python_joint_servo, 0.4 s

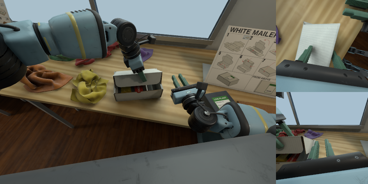R joints 67 60 -76 136 -36 -73 84, 504 -234 921, 100 2 -7, 3 -99 16, 20. L joints 126 5 -103 72 110 -62 -27, 553 -84 919, 1 -35 -94, -100 0 -1, 63. Torso joints 390. Base. Camera 192 -10 1283, 58 -8 -81, -14 -99 0
right.servo_j([1.168, 1.048, -1.326, 2.379, -0.629, -1.276, 1.461])
right.gripper.move(0.020)
left.servo_j([2.195, 0.090, -1.801, 1.265, 1.924, -1.082, -0.477])
left.gripper.move(0.063)
torso.move(0.390)
base.move(0.000, 0.000, 0.000)

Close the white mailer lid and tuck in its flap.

right.servo_j([1.294, 1.412, -1.352, 2.381, -0.588, -0.858, 1.110])
left.servo_j([2.268, 0.120, -1.962, 1.538, 1.613, -0.828, -0.175])
left.gripper.move(0.088)
